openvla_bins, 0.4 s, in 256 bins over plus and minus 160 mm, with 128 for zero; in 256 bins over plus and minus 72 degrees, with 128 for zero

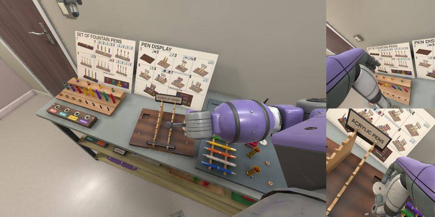R 105 86 574, 0 63 77, 23 -75 62, 17, tips 17 25 107, 18 68 108, 6 45 64, -10 43 57. L -226 -268 337, 0 64 77, 36 71 -60, 96, tips 15 12 123, 21 -106 124, 4 -106 125, -13 -107 122. Base. Head -21 50. Camera 591, 0 -64 -77

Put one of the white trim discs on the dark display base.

38 136 130 128 115 113 33 128 128 128 128 128 128 128 128 128 128 128 128 128 128 128 128 128 128 255 128 128 128 128 128 128 128 128 128 128 128 128 128 128 128 128 128
